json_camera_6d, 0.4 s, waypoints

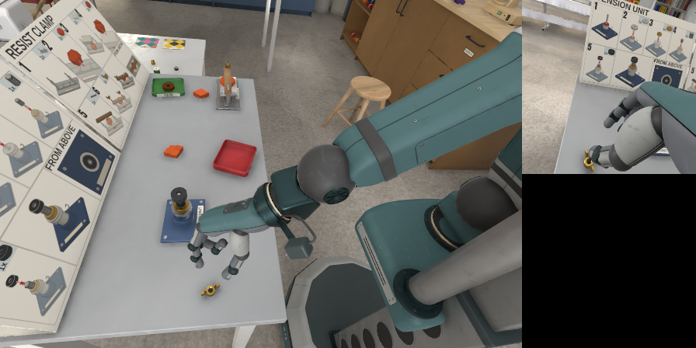R -77 150 416, -25 88 41, -94 -32 11, 19, tips 16 23 124, 15 71 125, 6 44 75. Base. Camera 539, 11 -65 -75
{"arm": {"position": [-0.077, 0.150, 0.416], "rotation": [-0.229, 0.361, -0.904, -0.941, -0.320, 0.111], "gripper": 0.019, "thumb": [0.016, 0.023, 0.124], "index": [0.015, 0.071, 0.125], "middle": [0.006, 0.044, 0.075]}, "base": [0.000, 0.000, 0.000]}

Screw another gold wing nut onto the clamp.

{"arm": {"position": [-0.089, 0.202, 0.476], "rotation": [-0.238, 0.370, -0.898, -0.943, -0.310, 0.122], "gripper": 0.019, "thumb": [0.015, 0.023, 0.124], "index": [0.015, 0.070, 0.125], "middle": [0.006, 0.044, 0.074]}, "base": [0.000, 0.000, 0.001]}
